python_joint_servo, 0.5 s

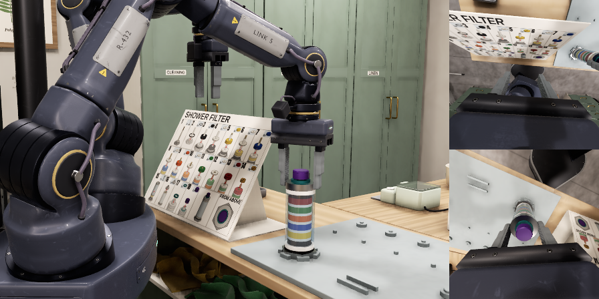R joints -59 53 -38 79 14 66 143, 460 68 162, 0 1 -100, -87 48 0, 57. L joints -26 -19 -15 108 -25 94 46, 269 300 324, 0 0 -100, 58 -82 0, 59. Torso joints 592. Base. Camera 324 -890 365, -1 99 -15, 100 1 0
right.servo_j([-1.029, 0.929, -0.658, 1.384, 0.242, 1.150, 2.501])
right.gripper.move(0.057)
left.servo_j([-0.452, -0.332, -0.267, 1.891, -0.431, 1.637, 0.804])
left.gripper.move(0.059)
torso.move(0.592)
base.move(0.000, 0.000, 0.000)

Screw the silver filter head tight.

right.servo_j([-1.031, 0.932, -0.663, 1.381, 0.246, 1.153, 2.520])
right.gripper.move(0.079)
